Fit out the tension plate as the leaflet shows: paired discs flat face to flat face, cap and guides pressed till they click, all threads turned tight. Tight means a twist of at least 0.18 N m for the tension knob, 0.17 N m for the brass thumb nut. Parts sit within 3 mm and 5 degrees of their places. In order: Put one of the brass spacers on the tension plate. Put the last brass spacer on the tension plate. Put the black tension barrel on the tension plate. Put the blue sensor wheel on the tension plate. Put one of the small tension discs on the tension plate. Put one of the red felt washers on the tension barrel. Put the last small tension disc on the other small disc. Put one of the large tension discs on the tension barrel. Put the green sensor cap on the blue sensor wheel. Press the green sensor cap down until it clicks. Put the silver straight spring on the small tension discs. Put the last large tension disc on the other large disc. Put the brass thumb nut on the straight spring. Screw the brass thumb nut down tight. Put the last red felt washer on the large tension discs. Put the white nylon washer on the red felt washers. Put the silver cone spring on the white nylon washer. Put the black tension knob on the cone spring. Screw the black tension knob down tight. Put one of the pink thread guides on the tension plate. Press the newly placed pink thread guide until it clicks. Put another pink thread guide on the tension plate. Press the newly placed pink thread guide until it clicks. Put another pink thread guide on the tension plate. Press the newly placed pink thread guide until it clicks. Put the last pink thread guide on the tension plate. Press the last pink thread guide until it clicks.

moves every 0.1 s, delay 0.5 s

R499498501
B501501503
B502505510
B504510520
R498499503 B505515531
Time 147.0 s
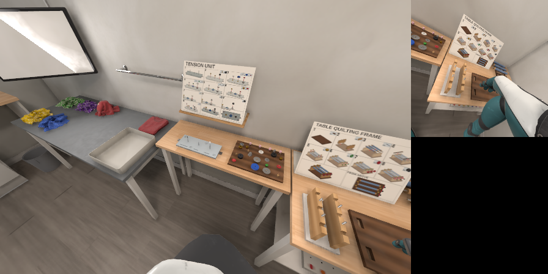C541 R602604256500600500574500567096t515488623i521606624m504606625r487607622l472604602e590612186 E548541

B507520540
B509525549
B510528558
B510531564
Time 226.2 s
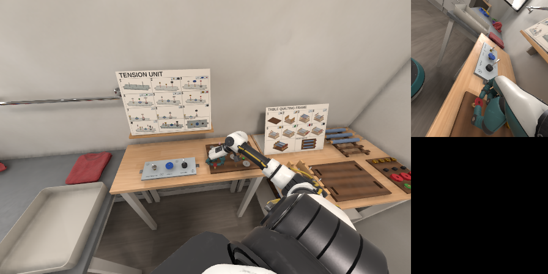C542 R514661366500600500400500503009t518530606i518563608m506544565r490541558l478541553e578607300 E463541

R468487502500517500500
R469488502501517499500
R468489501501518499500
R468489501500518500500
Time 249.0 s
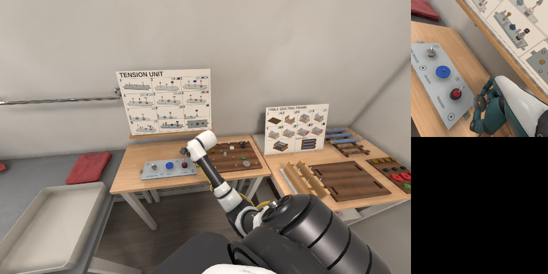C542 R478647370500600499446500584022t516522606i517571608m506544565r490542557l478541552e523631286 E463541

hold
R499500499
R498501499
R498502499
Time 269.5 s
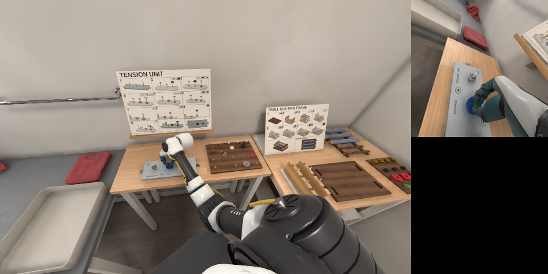C542 R449657365500600500407500536011t515533625i525558626m506559626r490540558l478540553e508626290 E463541

Rt500501500r500500502
Rr500500502
R501492499500501500500t500501500i500499500m500498500r500500502l500500501
R504480499500503500500r500500502
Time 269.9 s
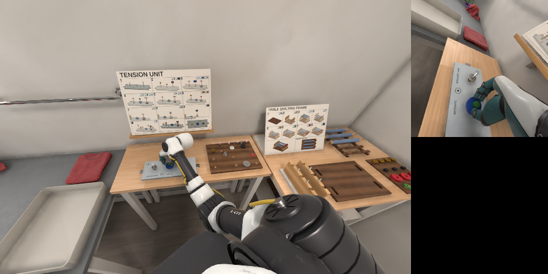C542 R449657365500600500407500535025t515527624i525566626m506567625r490540562l479539556e508626290 E463541

R514470499500505500500m500499500r500501501
R530468498500507500500
R542473499500507500500
R548479500500507500500l501500501
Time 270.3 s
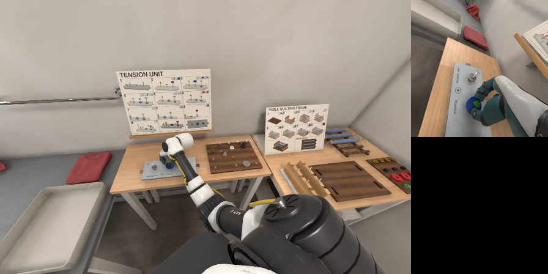C542 R449658365500600500407500535024t515528625i524566626m506566625r490540564l479539558e508626290 E463541

R551487503500507499500
R551495505499506499500
R551501507499506500500
R551506508500506500500
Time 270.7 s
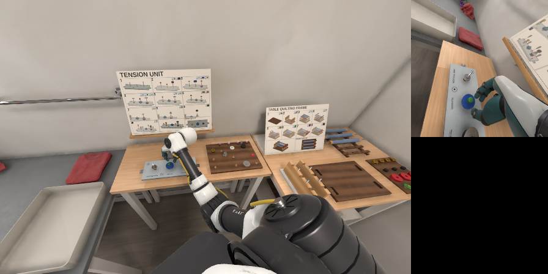C542 R458646365500600500410500543022t515528625i524565626m506565625r490540566l478539559e517627292 E463541

R550511509500506500500
R549514510500505500500
R548515513500505500500
R547514517500505500500
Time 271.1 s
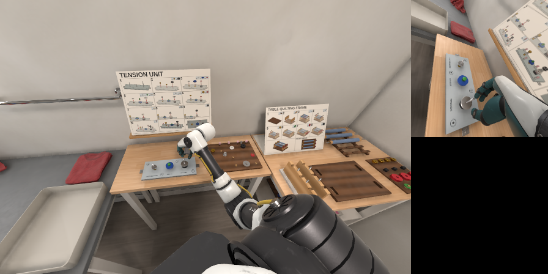C542 R480642367500600500415500552022t515528625i524565626m506565625r490540566l479539560e543626296 E463541

R544512523500505500500
R541508530500504500500
R536504535500504500500
R533501538501504500500
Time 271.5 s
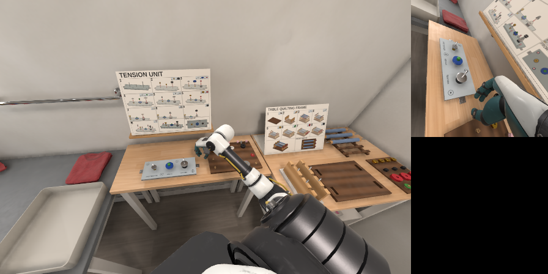C542 R501647372500600500419500559022t515528625i524565626m506565625r490540566l479539560e571615297 E463541

R526499535501503500500
R519499528500503500500
R511499517500503499500
R504498507
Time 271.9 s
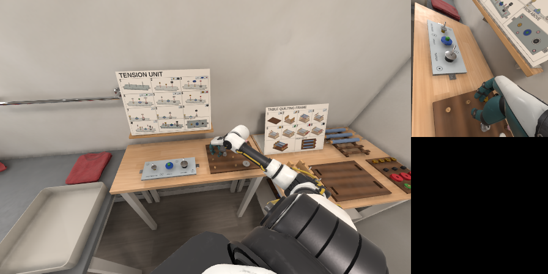C542 R520653383500600499423501564022t515528625i524565626m506565625r490540566l479539560e580603302 E463541

hold
hold
hold
hold
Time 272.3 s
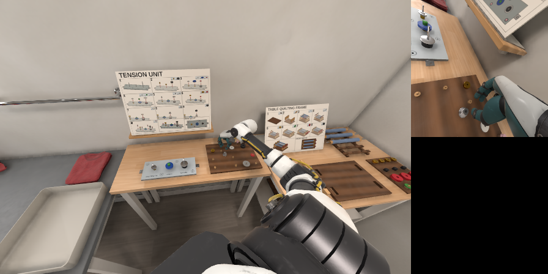C542 R530653397500600499427500568022t515528625i524565626m506565625r490540566l479539560e576603307 E463541

hold
hold
hold
B500497500
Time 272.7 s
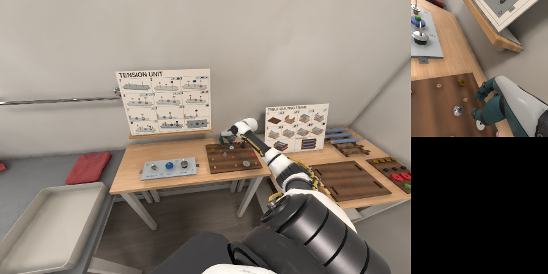C542 R531653398501600500427501568022t515528625i524565626m506565625r490540566l479539560e575603307 E463541

B499490501
B498480503
B497471504
B496466504
B496465504
B496468503
B497474503
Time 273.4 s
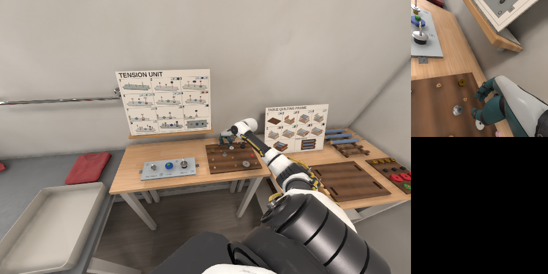C542 R532653399501600500427501568022t515528625i524565626m506565625r490540566l479539560e578603309 E463541

B498483502
hold
hold
hold
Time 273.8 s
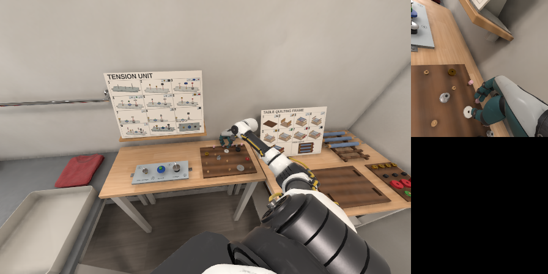C542 R531653398500600499427501568022t515528625i524565626m506565625r490540566l479539560e576603308 E463541

R500499499
hold
hold
hold
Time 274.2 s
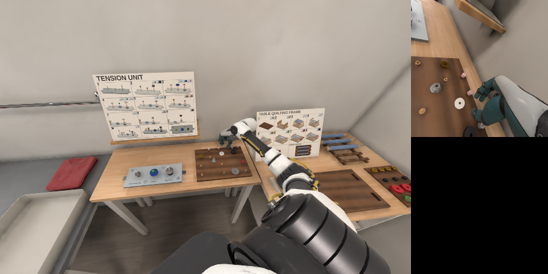C542 R530653398500600500427501568022t515528625i524565626m506565625r490540566l479539560e574603306 E463541

hold
hold
hold
R501498499
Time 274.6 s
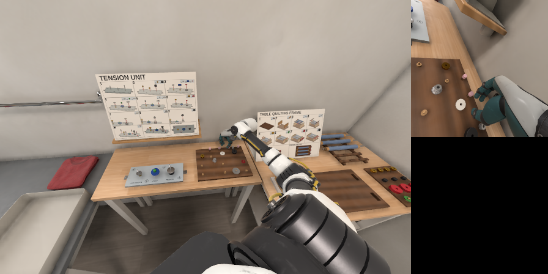C542 R531653398501600499427501568022t515528625i524565626m506565625r490540566l479539560e575603307 E463541

R509498503
R519498506
R529500510
R533503511
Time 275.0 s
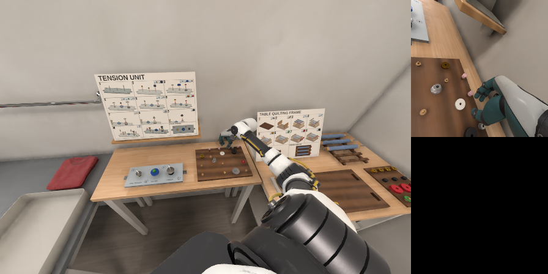C542 R531653398501600500427501568022t515528625i524565626m506565625r490540566l479539560e575603307 E463541

R524507509
R512510504501500500500
R503507500
hold
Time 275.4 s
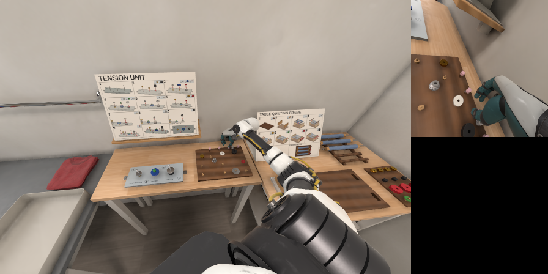C542 R537653400501600500427501568022t515528625i524565626m506565625r490540566l479539560e577600308 E463541

R499498499500500500500
hold
hold
hold
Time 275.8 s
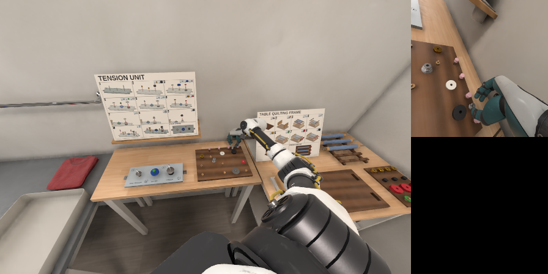C542 R545657404500600500427500568022t515528625i524565626m506565625r490540566l479539560e576599310 E463541

hold
hold
R500497498
hold
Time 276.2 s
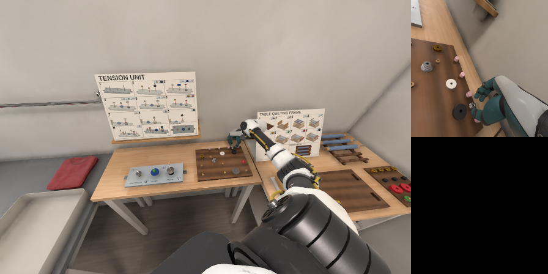C542 R545657404500600500427500568022t515528625i524565626m506565625r490540566l479539560e575599310 E463541

hold
R500498499
hold
R499499499
R499502499
R499506499
R499509499
R499511498
R499509498
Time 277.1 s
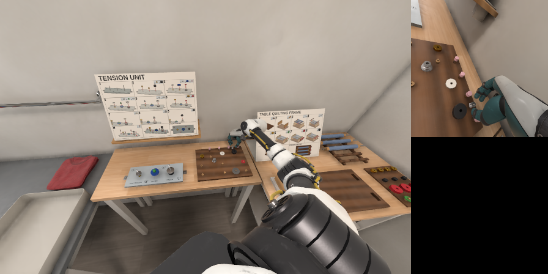C542 R546657404500600500427500568022t515528625i524565626m506565625r490540566l479539560e576599310 E463541

R500505499t500507500i500494500m500495500
R500502499
Rt500506500i500494500m500494500
Rt500506500i500494500m500494500
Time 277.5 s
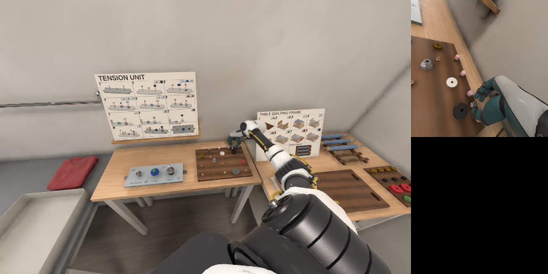C542 R545661404500600500427500568022t515528625i524565626m506565625r490540566l479539560e573601310 E463541

Rt500506500i500494500m500494500
Rt500501499m500499499
Rt500506497i499497498m500498498l500500499
Rt500511496i499496498m499496498r500500498l500500498
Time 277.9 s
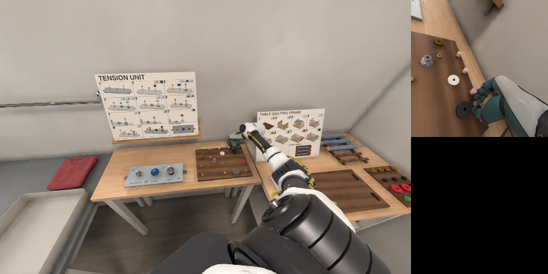C542 R546664404500600500427500568012t515534625i524560626m506561626r490540566l479539560e572602310 E463541

R499499499t501515496i499496498m499495498r500500497l500500497
Rt502513496i499495498m500494498r500500497
Rm500494497r500500497l501500497
R499497499i498494497r500500497
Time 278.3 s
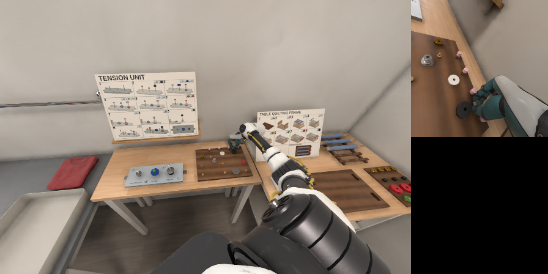C542 R546664404500600500427500568007t515535625i524555626m507557626r490540566l479539560e572602310 E463541

R499491498t501511496r500500497l501501498
R499483498r500500497l500500498
R496479498500501500500
R489478497500502500500i499494498r500501497l500500498
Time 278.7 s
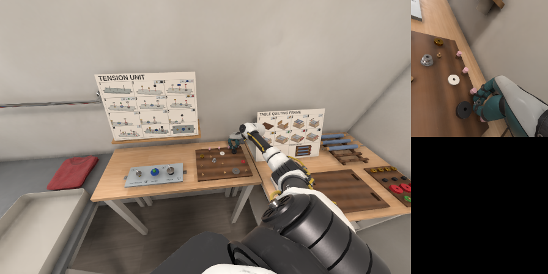C542 R546664404500600500427500568004t515538624i524556626m506557626r490540563l479539557e572602310 E463541

R478479491500504500500
R469480485500505500500
R465486477500505500500r499501499l500501499
R464492471500506500500
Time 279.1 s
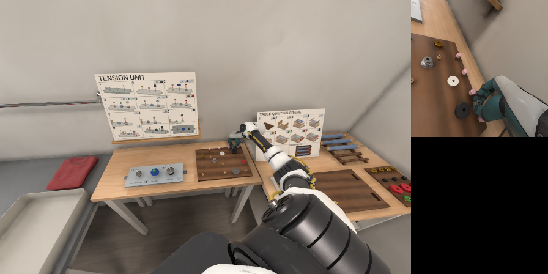C542 R545660404500600500427500568005t515537624i524556625m506557625r490540559l479540554e575600310 E463541

R463498470500506500500
R464502473500505501500r500501499l500501499
R470503479500504501500
R479502485500504500500
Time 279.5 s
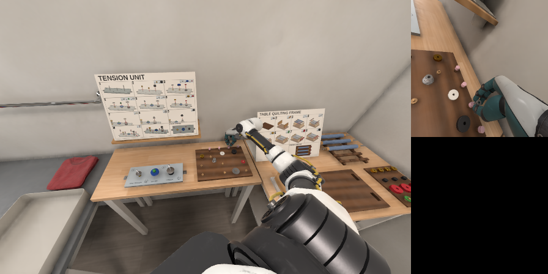C542 R535652400500600500431500573004t515537624i524556625m506557625r491541557l479540552e578601306 E463541

R489500491
hold
R500499499499500500500
hold
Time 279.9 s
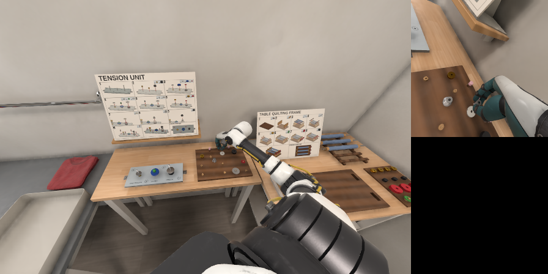C542 R520652388500600500438500578004t515537624i524556625m506557625r490542556l478541551e575609300 E463541

hold
hold
hold
hold
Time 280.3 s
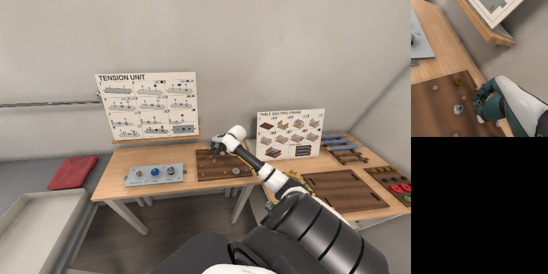C542 R516652385500600500440500580004t515537624i524556625m506557625r490542556l478541551e574612298 E463541

R499499500
hold
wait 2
B498503501
B493511506
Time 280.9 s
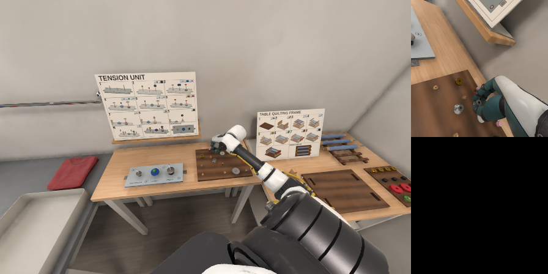C542 R516652385500600500440500580004t515537624i524556625m506557625r490542556l478541551e573612299 E463541

B486522512
B480532516
B475538519
B474540520
B476538520
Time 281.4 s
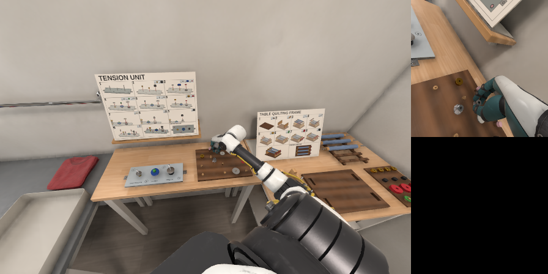C543 R516653385500600499440500580004t515537624i524556625m506557625r490542556l478541551e572612297 E463541

B479532517
R501502503500500500500 B485523512
B492512506
hold
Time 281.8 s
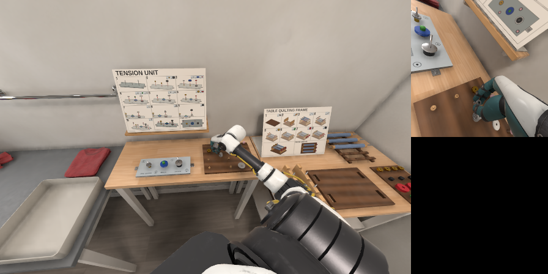C542 R516652385500600500440500580004t515537624i524556625m506557625r490542556l478541551e572612296 E463541

hold
R499499501
hold
hold
